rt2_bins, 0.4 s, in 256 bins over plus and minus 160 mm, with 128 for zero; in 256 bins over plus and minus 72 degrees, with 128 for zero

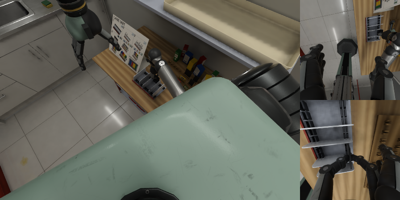R 523 -344 104, 3 -14 -99, 24 -96 14, 0, tips 0 -9 144, 23 78 145, 0 7 146, -23 78 145. L 484 -39 503, 0 0 -100, 0 -100 0, 126, tips 0 76 145, 23 -74 147, 0 -74 147, -23 -74 147. Base. Head -31 66. Camera 106 -32 820, 35 -21 -91, -52 -86 0

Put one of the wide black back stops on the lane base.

0 128 128 123 128 128 128 255 128 128 128 128 128 128 128 128 128 128 128 128 128 128 128 128 128 128 0 128 128 128 128 128 128 128 128 128 128 128 128 128 128 128 128 128
